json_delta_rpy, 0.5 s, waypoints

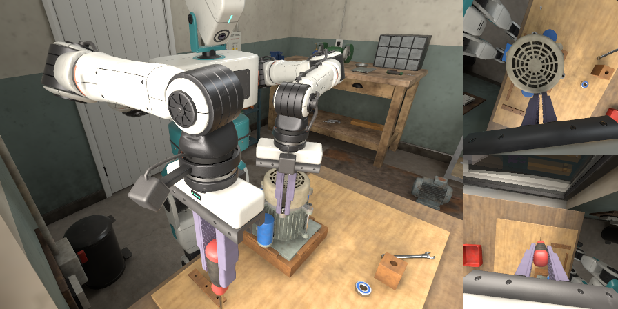R 583 -299 260, 0 0 -100, -98 -18 0, 29. L 486 -62 189, 0 0 -100, 76 65 0, 8. Base. Camera 808 -420 597, -73 49 -49, 57 82 -2

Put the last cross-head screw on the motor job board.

{"right": {"position": {"x": -0.2, "y": 0.2, "z": 0.5}, "grip": 0.00}, "left": {"position": {"x": 2.5, "y": -1.4, "z": 56.5}, "rotation": {"roll": 0.2, "pitch": 0.0, "yaw": 0.0}, "grip": 0.00}}
